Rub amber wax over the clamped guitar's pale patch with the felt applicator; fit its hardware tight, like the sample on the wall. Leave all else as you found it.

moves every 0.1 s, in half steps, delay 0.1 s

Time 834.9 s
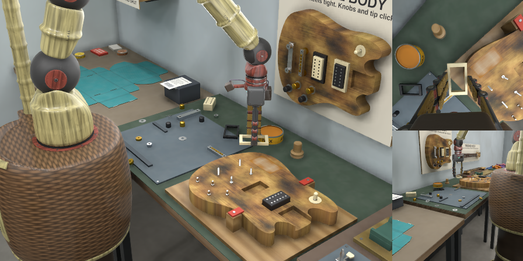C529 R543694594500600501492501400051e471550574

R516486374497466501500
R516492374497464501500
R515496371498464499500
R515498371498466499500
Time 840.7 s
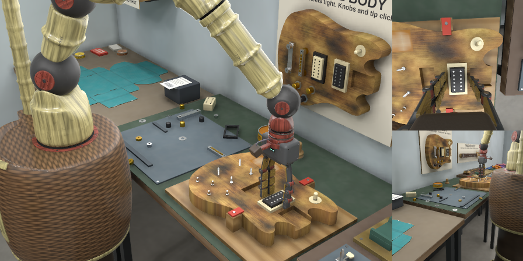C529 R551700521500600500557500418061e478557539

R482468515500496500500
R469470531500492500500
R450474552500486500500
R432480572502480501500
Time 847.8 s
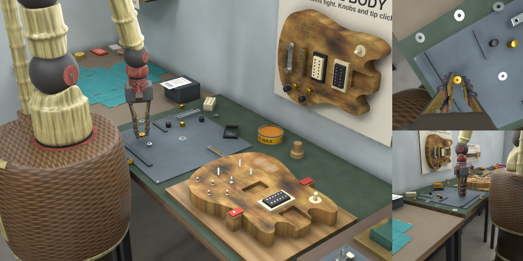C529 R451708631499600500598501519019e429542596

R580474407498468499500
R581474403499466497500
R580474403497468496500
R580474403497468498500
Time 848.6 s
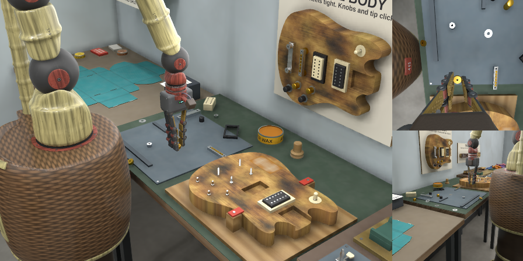C529 R485698591499600501578500562019e441536571

R582474402497468498500
R584478403497468498500
R584484403498466499500
R580490405498466499500
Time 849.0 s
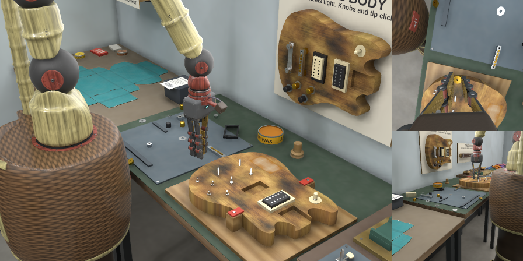C529 R502693570499600501561500579019e447535562

R576496409497468498500
R563504425497474498500
R548508442499480497500
R527508467499488497500
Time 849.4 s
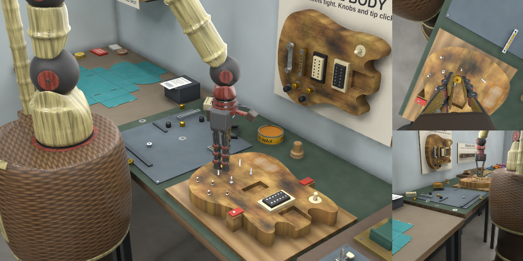C529 R517692552499600500543500590019e456539553

R512504486
R501502498
hold
hold
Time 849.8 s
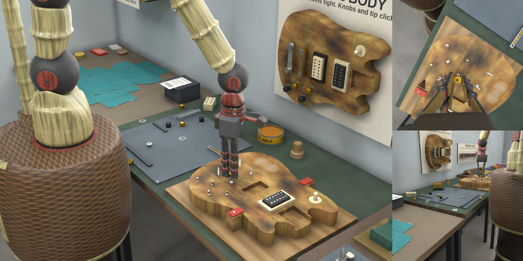C529 R522694546500600500537500593019e460541551

hold
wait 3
R496496503
hold
hold
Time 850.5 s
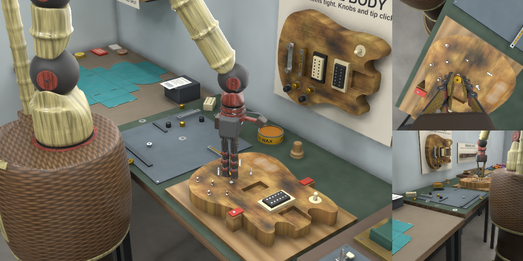C529 R522694546500600500537500593019e460541551

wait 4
R499498502
R498500503
R498504503
R496506503
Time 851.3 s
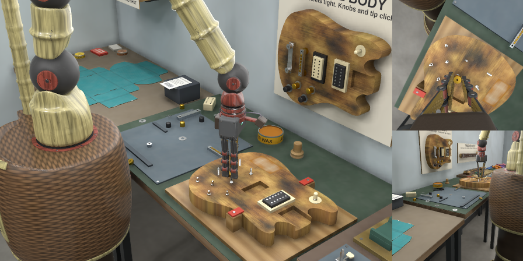C529 R522695547500600500537500593019e460541551

R497506501
R497506501
R497506501
R497506501
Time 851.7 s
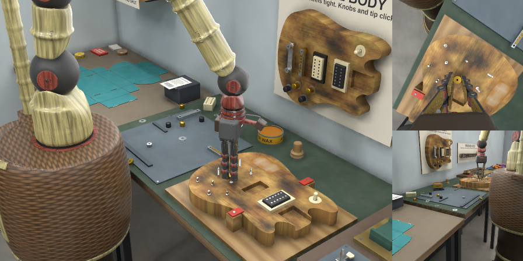C529 R522697547500600500537500593019e461542551

R499506502
R497506501
R497506501
R498504499
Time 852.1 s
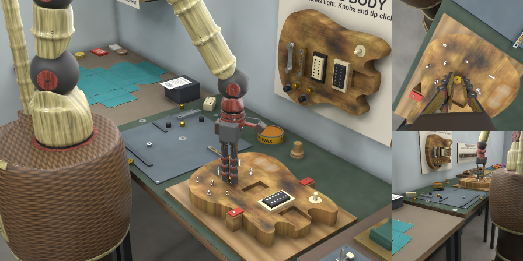C529 R522699547500600500537500593019e462544551

R498502499
R497500501
hold
hold
R497500501500522500500
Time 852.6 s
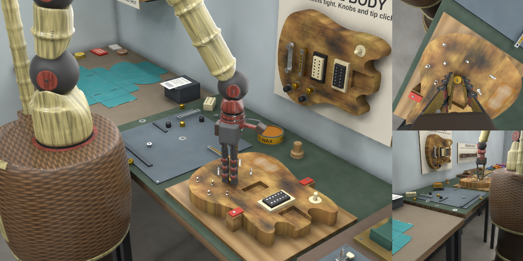C529 R522700547500600500537500593019e463544551

R497500501500548500500
R497500501500576500500
R497500501500598500500
R497500501500610500500
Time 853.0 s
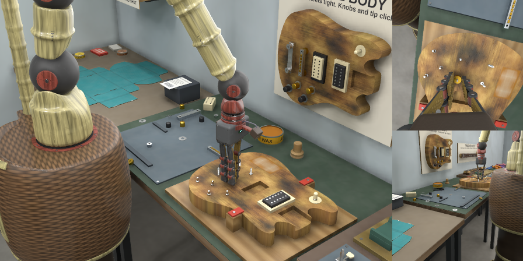C529 R522700547500600500572500570019e463544551

R497500501500612500500
R497500501500612500500
R497500501500612500500
R497500501500610500500
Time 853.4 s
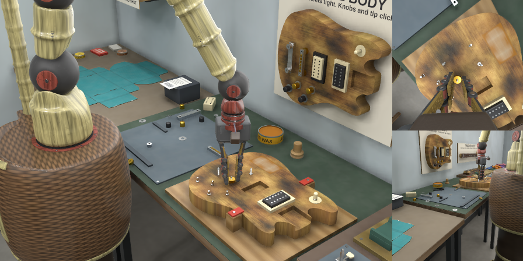C529 R522700546500600500600500495019e463544551

R497500501500610500500
R497500501500612500500
R497500501500612500500
R497500501500612500500
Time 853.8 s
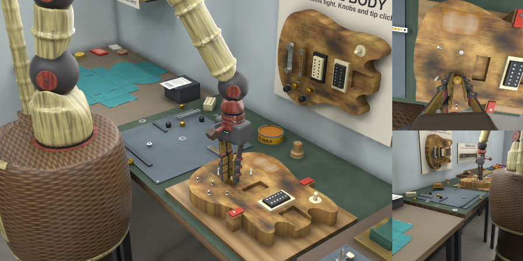C529 R522700546500600500564500423019e464544551

R497500501500612500500
R497500501500610500500
R497500501500610500500
R497500501500612500500
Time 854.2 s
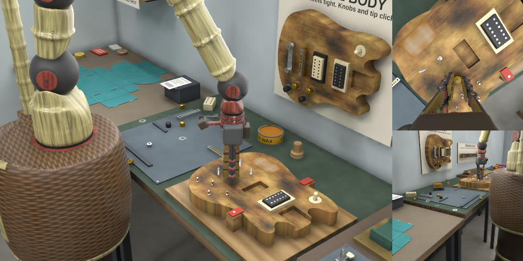C529 R522700546500600500487500401019e464544551

R496500503500612500500
R496500503500610500500
R496500503500610500500
R497500501500612500500
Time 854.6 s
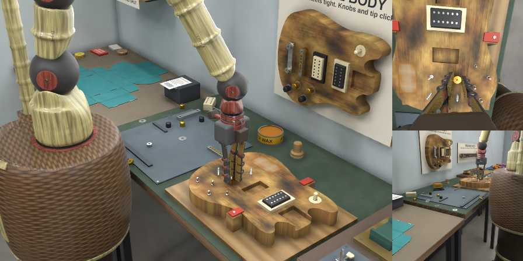C529 R522700546500600500419500442019e463544551

R497500501500612500500
R499500502500612500500
R499500502500610500500
R499500502500610500500
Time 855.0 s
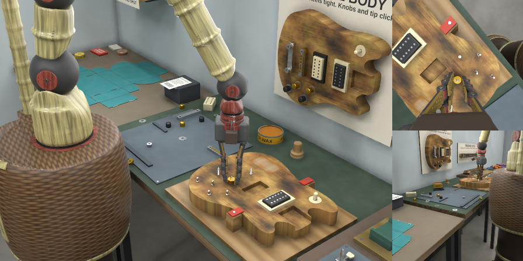C529 R522700547500600500401500510019e464544551

R499500502500612500500
R499500502500612500500
R499500502500608500512
R497500501500588500500
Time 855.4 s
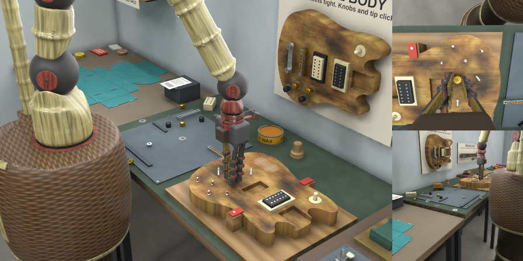C529 R522700547500600500448500585019e464544551

R497500501500560500500
R497500501500512500500
R497500501500466500500
R497496501500426500500
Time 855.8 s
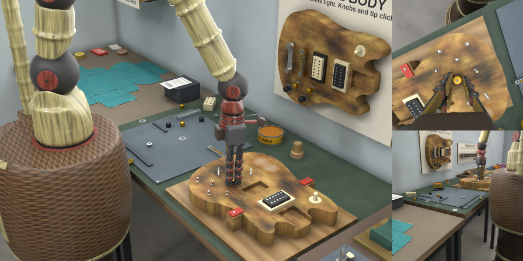C529 R522701547500600500473500596029e464544551

R497496501500400500500
R497496501501390498500
R497496501501388498500
R496496500500390500500
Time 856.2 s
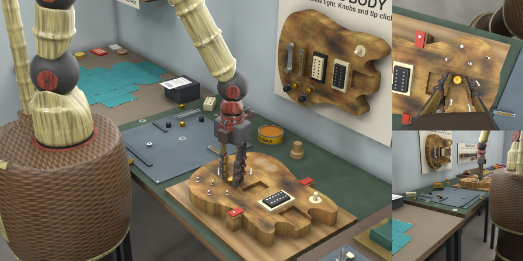C529 R522701547501600500416500554031e464544551

R496496500500390500500
R498496499500388500500
R498496499500388500500
R497498501500388500500
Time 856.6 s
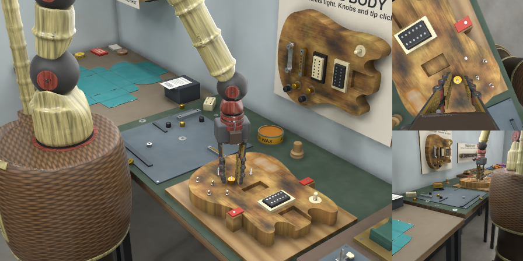C529 R522700547500600500404501474031e464544551

R497498501500390500500
R497496501500390500500
R498496499500388500500
R498496499500388500500
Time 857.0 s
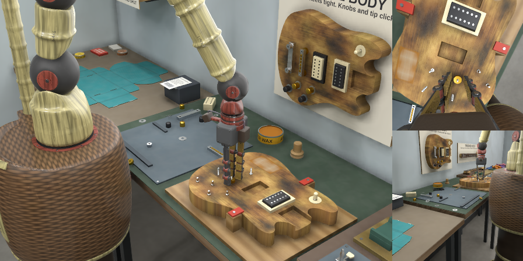C529 R522700547500600500445500416031e464544551

R497496501500390500500
R499496502500390500500
R499496502500388500500
R499496502500388500500
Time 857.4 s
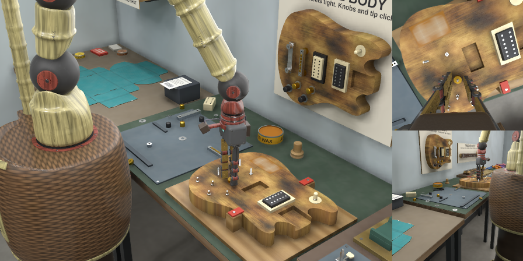C529 R522700547500600500525500403031e464544551

R497498501500388500500
R497498501500390500500
R497496501500390500500
R497496501500388500500
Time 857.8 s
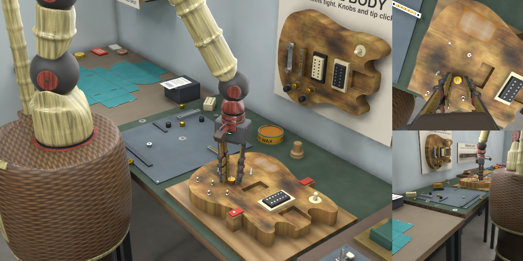C529 R522700547499600500589500454031e465544551

R497496501500388500500
R497498501500390500500
R497498501500390500500
R496496503502388501500
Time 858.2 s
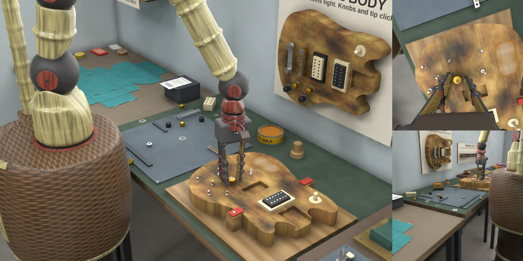C529 R522700547500600499590501544031e465544551

R496496503502392501469
R497496501500412500500
R497496501501438498500
R497496501501466498500
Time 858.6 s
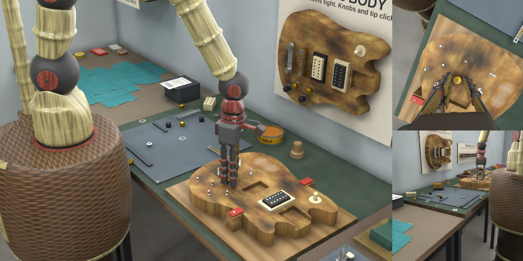C529 R522700547499600499544501590031e465544551

hold
hold
hold
hold
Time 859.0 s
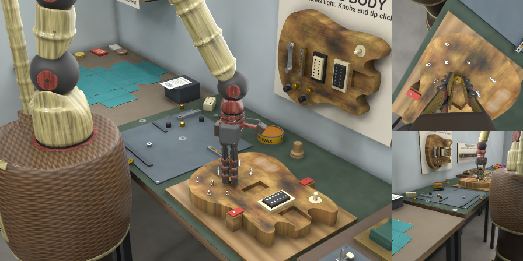C529 R522700547500600500530500595019e465543551

R499496502500500500500
hold
hold
R497496501500524500500
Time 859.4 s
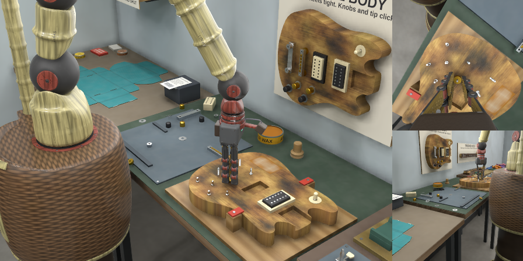C529 R522700547500600499530501595019e465543551

R499496502500550500500
R499496502500578500500
R497498501500598500500
R497498501498610499500
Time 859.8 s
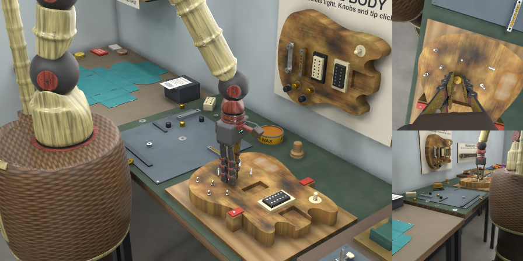C529 R522700547499600500568501574019e465544551

R497498501498612499500
R497498501500610500500
R497498501500610500500
R497498501500612500500
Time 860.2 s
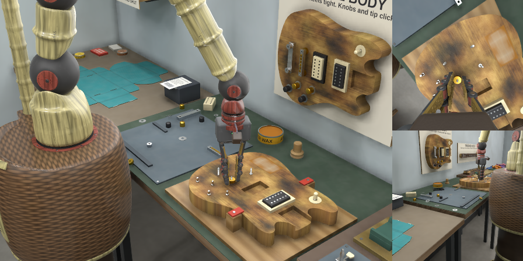C529 R522700547500600500600500500019e465544551

R496498500500612500500
R496498500500610500500
R496498500500610500500
R496498500500612500500
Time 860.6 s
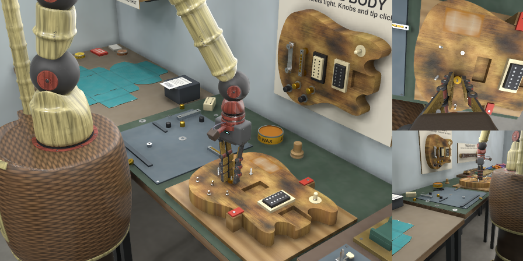C529 R522700546500600500567500426019e465544551

R496498500500612500500
R495498502500610500500
R495498502500610500500
R495498502500612500500
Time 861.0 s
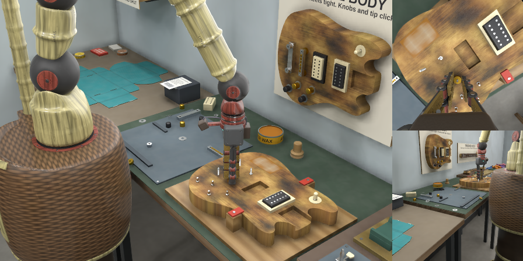C529 R522700546500600501491501400019e465543551

R496498503500612500500
R496498503500610500500
R496498503500610500500
R496498503500610500500
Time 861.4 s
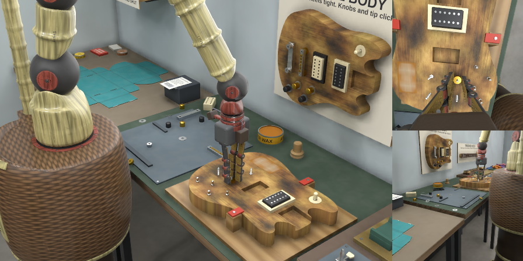C529 R522700546501600501420501440019e465543551

R496498503500610500500
R496498503500612500500
R496498503500612500500
R498498503500610500500
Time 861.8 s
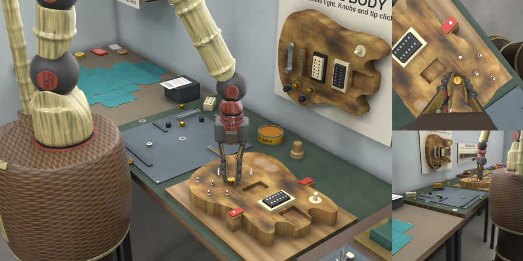C529 R522700546501600500402501519019e464543551

R498498503500610500500
R499498502500612500500
R499498502500608500512
R497498501500588500500
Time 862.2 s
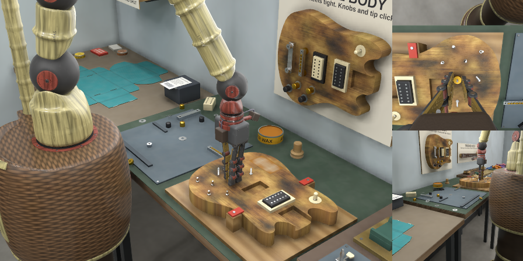C529 R522700547501600500448501585019e465543551

R497498501500560500500
R497498501500510500500
R499496502500462500500
R497496501500424500500
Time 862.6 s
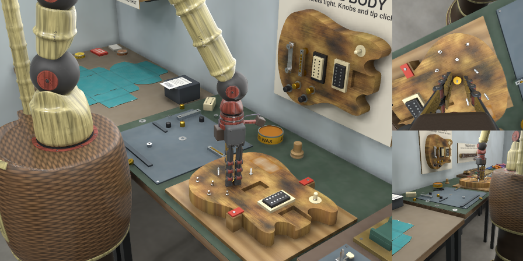C529 R522701547500600499472501596031e465543551

R498496499500402500500
R498496499500392500500
R497496501500388500500
R497496501500388500500
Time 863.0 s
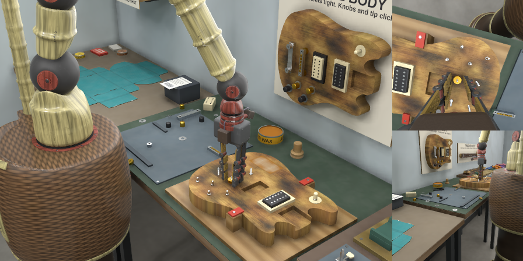C529 R522700547500600500415501553031e465543551

R497496501502388501500
R498498499502388501500
R498498499500390500500
R497496501500390500500
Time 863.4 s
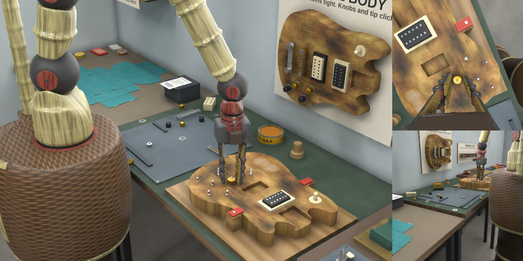C529 R522701547500600500401500483031e465543551

R497496501500388500500
R497496501500388500500
R497498501500390500500
R497496501502390501500
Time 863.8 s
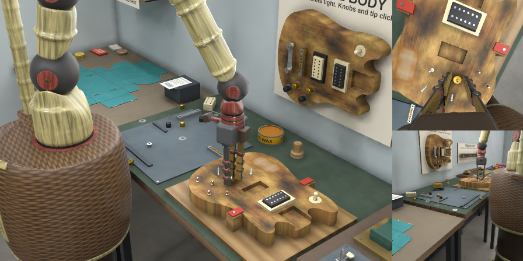C529 R522700546500600500455500411031e465543551

R498496499502388501500
R500496500501388498500
R499498502501388498500
R497496501500390500500
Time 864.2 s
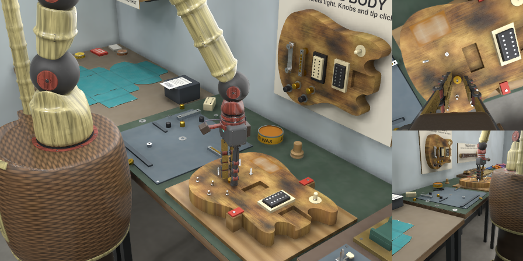C529 R522700546500600501536501407031e465543551

R497496501500390500500
R499496502500388500500
R499498502500388500500
R497498501501390498500
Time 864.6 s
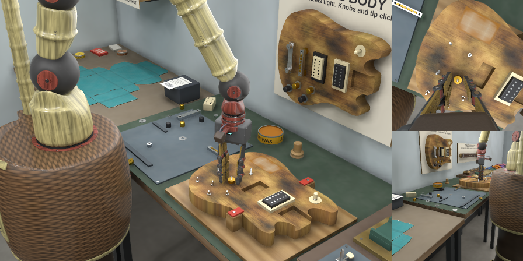C529 R522700547499600500593501464031e466543551

R497496501501390498500
R497496501500388500500
R496496503500388500500
R496498503500390500500
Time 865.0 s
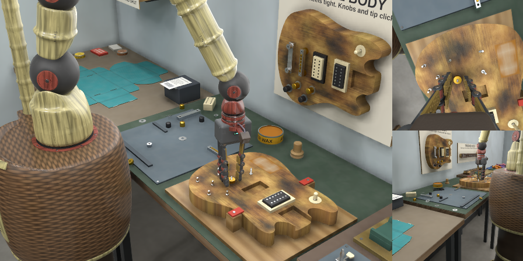C529 R522701547499600500589501545031e466543551

R497496501501394498469
R497496501500412500500
R496496500500436500500
R497498501500466500500
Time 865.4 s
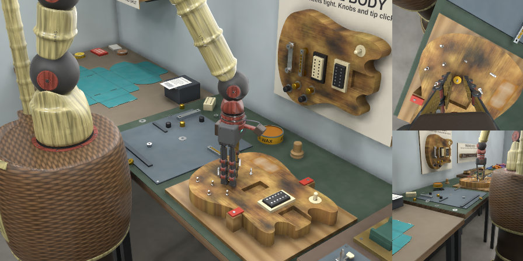C529 R522700547500600499538501592031e465543551

hold
R497496501500498500500
hold
hold
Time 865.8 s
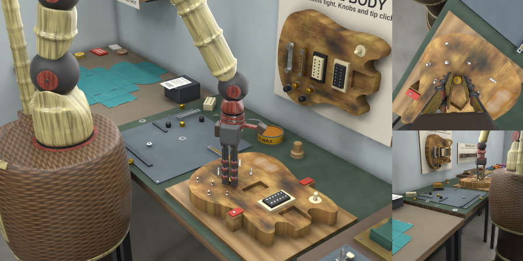C529 R522701547500600499529501596026e466543551

hold
hold
hold
hold
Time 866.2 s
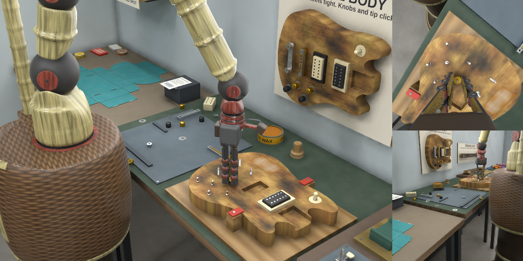C529 R522700547500600499529501596019e465543551

R497496501500524500500
R497496501500550500500
R497496501500578500500
R497496501498600499500
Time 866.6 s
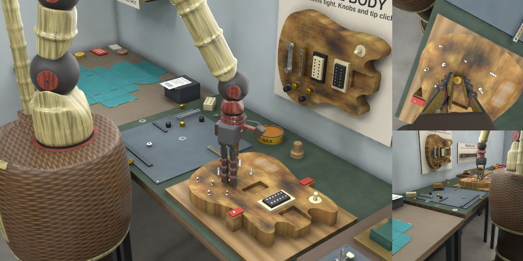C529 R522700547500600500552500585019e465543551

R497496501498610499500
R497496501500610500500
R497498501500610500500
R497498501500612500500
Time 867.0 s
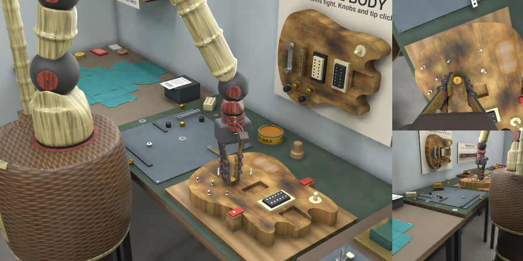C529 R522701547500600500598500521019e466543551

R496498500500612500500
R496498500500612500500
R496498500500610500500
R496498500500610500500
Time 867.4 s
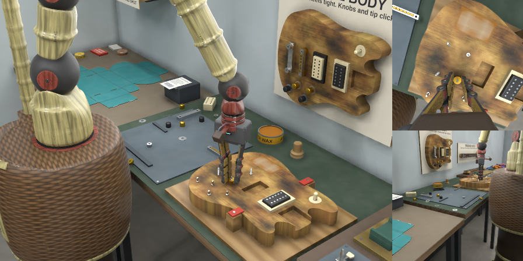C529 R522701547500600500581500442019e466543551

R496498500500612500500
R496498500500612500500
R496498500500612500500
R495498502500610500500
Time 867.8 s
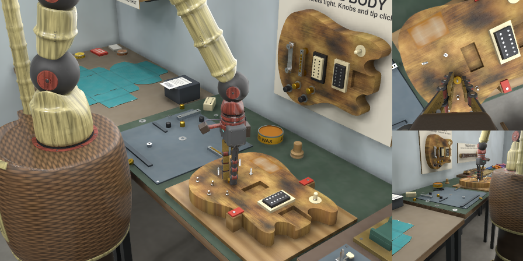C529 R522701546500600501522501402019e465543551

R495498502499610502500
R495498502499612502500
R495498502500612500500
R495498502500610500500
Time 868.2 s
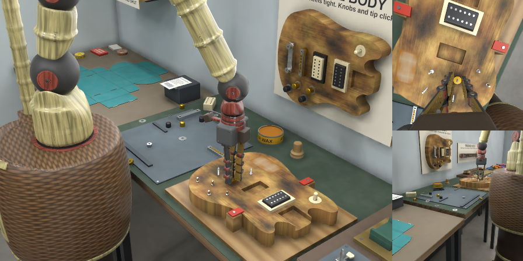C529 R522701546500600501434501425019e466543551

R495498502500610500500
R495498502500612500500
R496498503499612502500
R496498503499610502500
